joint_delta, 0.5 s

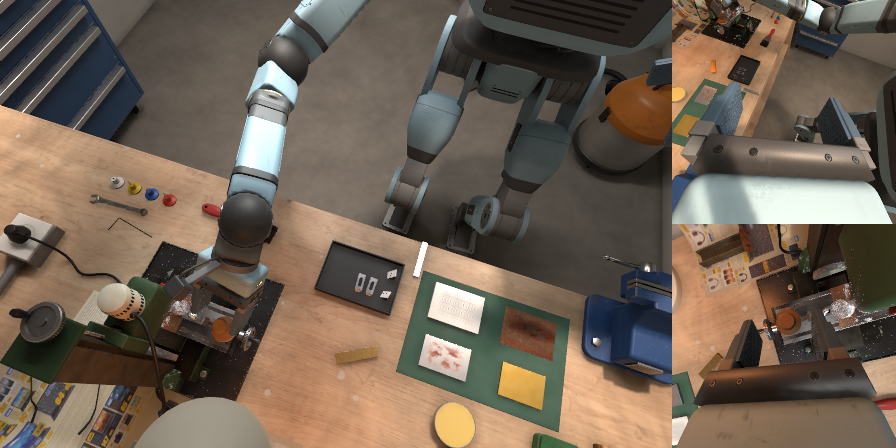R joints 48 31 -34 74 -154 65 29, 825 -399 149, 69 -10 -72, -14 -99 0, 62. L joints 33 25 -16 139 -101 81 -5, 406 106 385, 20 -90 -37, -98 -21 -1, 94. Torso joints 388. Camera 880 -189 763, -39 -13 -91, -34 94 1

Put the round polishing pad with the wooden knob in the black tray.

R515476491424497451480500
